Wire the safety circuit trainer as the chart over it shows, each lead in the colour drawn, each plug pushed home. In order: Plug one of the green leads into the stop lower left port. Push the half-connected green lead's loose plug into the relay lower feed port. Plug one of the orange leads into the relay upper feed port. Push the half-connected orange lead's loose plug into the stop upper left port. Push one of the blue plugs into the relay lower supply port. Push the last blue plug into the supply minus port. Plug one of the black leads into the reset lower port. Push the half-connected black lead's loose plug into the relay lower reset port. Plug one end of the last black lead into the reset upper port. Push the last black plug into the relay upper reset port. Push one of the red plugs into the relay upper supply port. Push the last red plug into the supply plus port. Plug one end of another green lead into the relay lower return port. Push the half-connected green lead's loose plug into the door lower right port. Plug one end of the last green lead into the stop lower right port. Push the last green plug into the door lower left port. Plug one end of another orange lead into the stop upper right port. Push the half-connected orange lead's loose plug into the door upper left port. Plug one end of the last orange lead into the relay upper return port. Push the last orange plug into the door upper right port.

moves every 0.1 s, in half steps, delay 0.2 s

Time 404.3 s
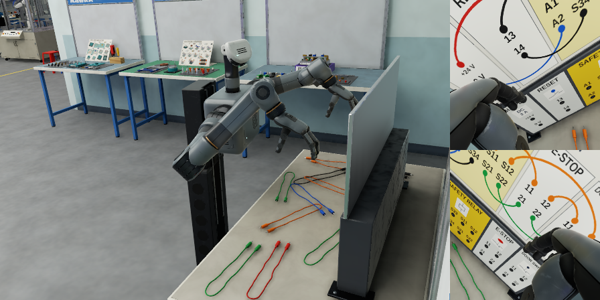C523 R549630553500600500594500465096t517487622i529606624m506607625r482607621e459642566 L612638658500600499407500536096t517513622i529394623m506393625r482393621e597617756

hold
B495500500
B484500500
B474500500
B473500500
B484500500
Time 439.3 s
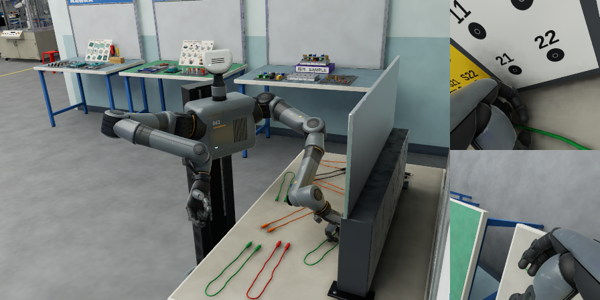C523 R468678538539524411443582497036t517520624i526573624m506573625r487540567e391614602 L588729564500600499400500495002t517467607i525441608m506456575r487460567e582650648

Lt500498501i500504501
Lt500497501i500504501
Li500504501
Lt500497501i500504500
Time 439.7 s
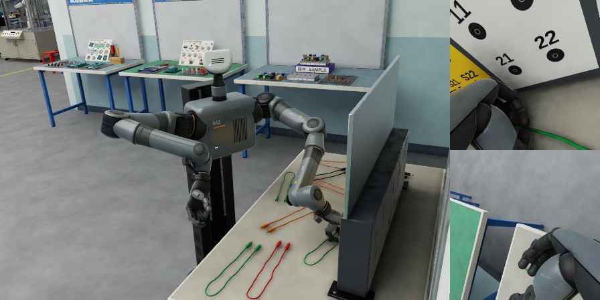C523 R468678538539524411443582497036t517520624i526573624m506573625r487540567e391614602 L588728564500600499400500495000t518465607i525446608m506456575r487460567e582650648

Lt500497501i500504500
Li500504499
Lt500499500i500502499
Lt500495498i499505497m500500498r500500498
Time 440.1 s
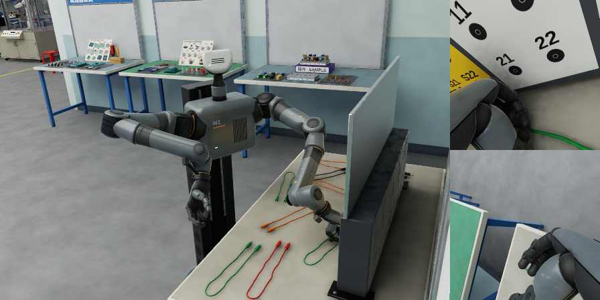C523 R468678538539524411443582497036t517520624i526573624m506573625r487540567e391614602 L588728564500600499400500495000t518463607i524449609m506456575r487460567e582650648

Lt501492496i499509495m500500497r500500497
Lt501491496i499509495m500500497
L500512503m500500497r500500497
L500502503m500500497r500500497
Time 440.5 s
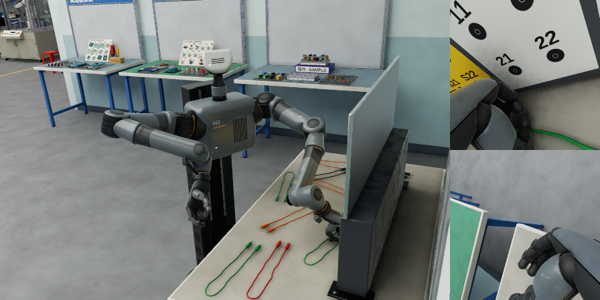C523 R468678538539524411443582497036t517520624i526573624m506573625r487540567e391614602 L588728564500600499400500495000t518462607i524449609m506456573r487460565e582650648

L495492504m500500497r500500497
L480478503501504502500m500500497r500500497
L460470504500508500500i499509494m500500497r500500497e505476496
L435476505500514500500t501490495m500500497
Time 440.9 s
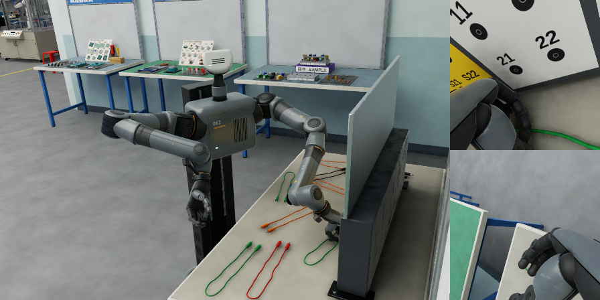C523 R469678538539524411442582497036t517520624i526573624m506573625r487540567e391614602 L588727565500600500400500495000t518462608i524450609m506456569r487459561e582649648

L417484505500518500500m500500497r500499498
L411490504500518500500m500500497r500499498
L410494505502518499500m500499498
L410498505503518500500r500499499e479496486
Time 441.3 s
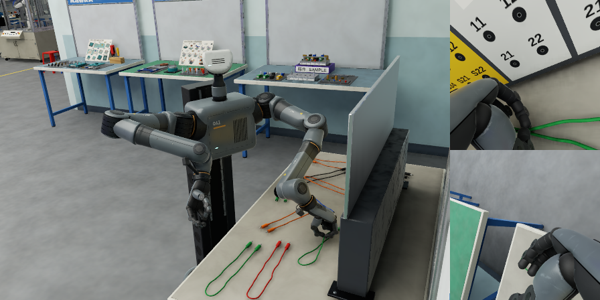C523 R469678538539524411443582497036t517520624i526573624m506573625r487540567e391614602 L575723566500600499400500504000t518462608i524450609m506456566r487459558e583646648

L410498505501520502500e478494482
L410500505500520500500r500499499e475498481
L409504508500518500500e471506482
L410502505500518500500e468502482
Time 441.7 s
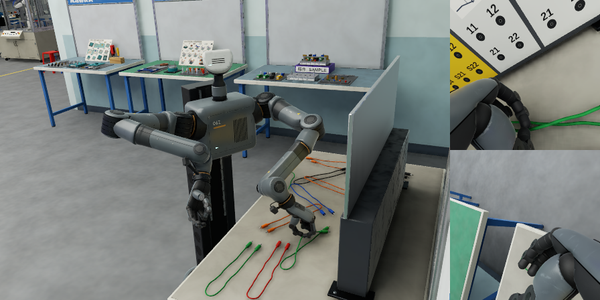C523 R469678538539524411442582497036t517520624i526573624m506573625r487540567e391614602 L554722567500600500402500520000t518462608i524450609m506455564r487458557e578645644

L413508506501518502500
L425514506501516502500
L441518503498512501500
L467522503498508501500
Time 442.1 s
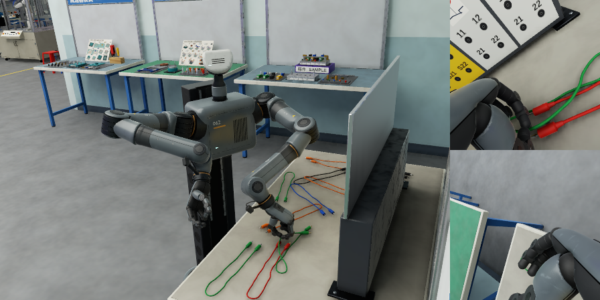C523 R469678538539524411442582497036t517520624i526573624m506573625r487540567e391614602 L535723568500600500406500533000t518462608i524450609m506455564r486457556e572646640

L488522502
hold
L503514500
hold
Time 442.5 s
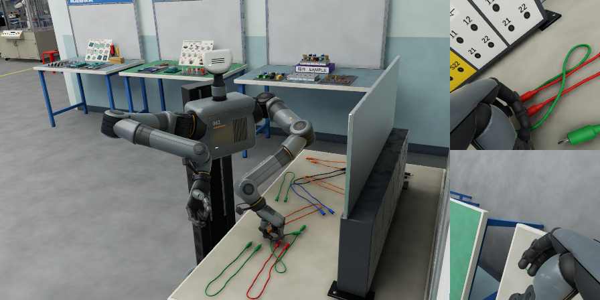C523 R468678539539524411443582497036t517520624i526573624m506573625r487540567e391614602 L528726569500600499407500538000t518463608i524450609m506455564r486457556e568649639

L504514499
hold
hold
hold
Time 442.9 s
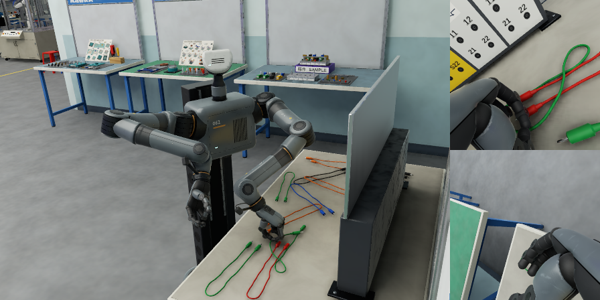C523 R468678539539524411443582497036t517520624i526573624m506573625r487540567e391614602 L528726569500600499407501538000t518463608i524450609m506455564r486457556e567649639

Lt500495497i500503496m500501502r500500502
Lt499506500i501489500m500501505r500501505
Lt500515500i502481501m500501510r500504507
Lt499519501i502477501m500500509r500502507
Lt500512500i502477503r500500506
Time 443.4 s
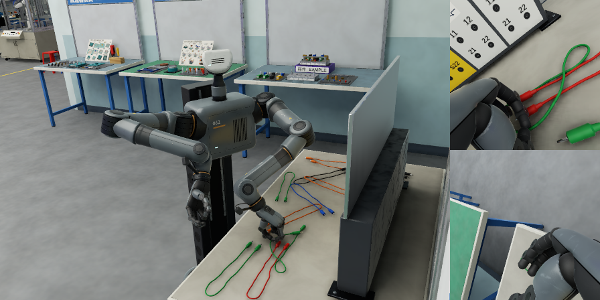C523 R468678539539524411443582497036t517520624i526573624m506573625r487540567e391614602 L528726569500600499407501538000t518463607i524449607m506456566r487458558e567649639

Lt500507500i502482501r500499504
Lt500502500i501487501
Li501490502
R519502505500496500500 L504500499
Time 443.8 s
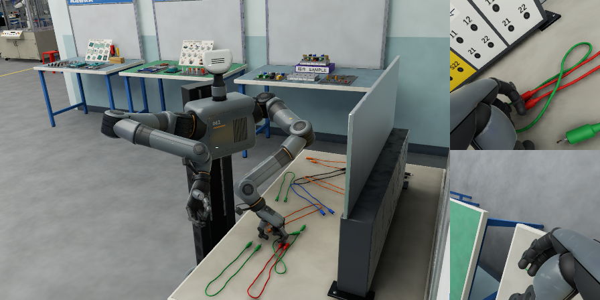C523 R468678538539524411443582497036t517520624i526573624m506573625r487540567e391614602 L528726569500600499407501538022t517480607i526426607m506456575r487459566e567649639

R544502514500494500500 L506486501i500496503
R573502524500490500500 L517466505503506500500i500499503
R596498534500486500500 L527448514503516500500i499506501e545456518
R595498537500486500500 L549444530501534502500i499508500e579444542
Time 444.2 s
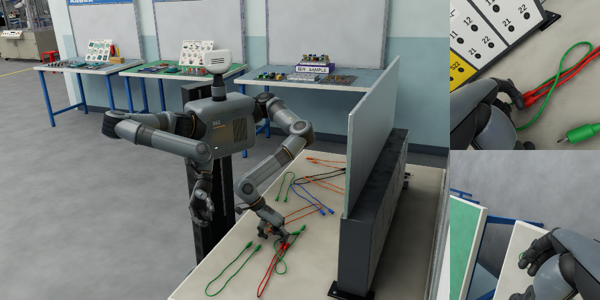C523 R472678540541524412443582495036t517520624i526573624m506573625r487540567e393615600 L528725569500600499407500538028t517481608i527417609m506456575r487459567e568648639

R583498534500486500500 L573448547501550502500e607438573
R556500522 L586452557501560502500i500503499e615440600
R526500510500496500500 L590452561501564502500i500501499e605442619
R505500503 L590456561503566500500e594446637
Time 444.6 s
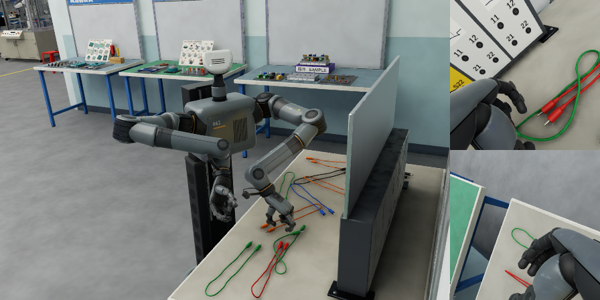C523 R490678546549524416443582491036t517520624i526573624m506573625r487540567e406615589 L536716573500600500416500554025t517481608i527424610m506456575r487459567e583638647

L589454560503566500500e573446646
L589454560501566502500e552450653
R500500500 L590452559501564502500e531452649
L588456556501562502500e512454631
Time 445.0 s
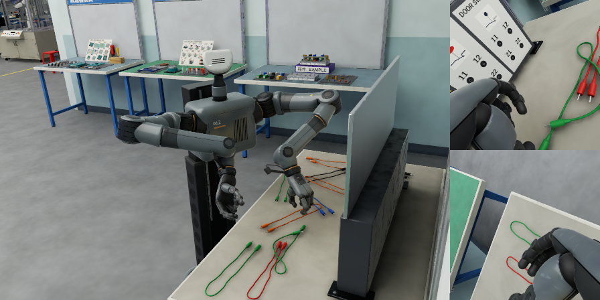C523 R495678548551524418443582489036t517520624i526573624m506573625r487540567e409615587 L558704587500600500456500590024t517481608i526426609m506456575r487459567e603626675

L580460552501558502500e495454603
L575462546501552502500e487454580
L568464540501548502500
L565466540501546502500
